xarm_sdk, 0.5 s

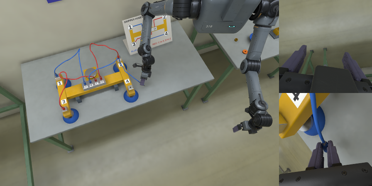R 225 -458 83, 34 -19 -92, -92 13 -37, 15. L 618 177 179, 0 0 -100, 0 -100 0, 94. Base. Camera 911 -497 1335, -43 1 -90, 1 100 1
right.set_servo_cartesian([224.7, -457.8, 83.4, -158.2, -7.7, -101.0])
right.set_gripper_position(132)
left.set_servo_cartesian([617.8, 176.9, 178.7, 180.0, 0.0, 0.0])
left.set_gripper_position(850)
base.move(0.0, 0.0, 0.0)

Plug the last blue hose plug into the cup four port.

right.set_servo_cartesian([226.2, -463.5, 106.7, -154.9, -25.3, -88.9])
right.set_gripper_position(2)
left.set_servo_cartesian([617.7, 177.0, 178.7, 180.0, 0.0, 0.0])
base.move(-0.1, -0.1, 0.0)
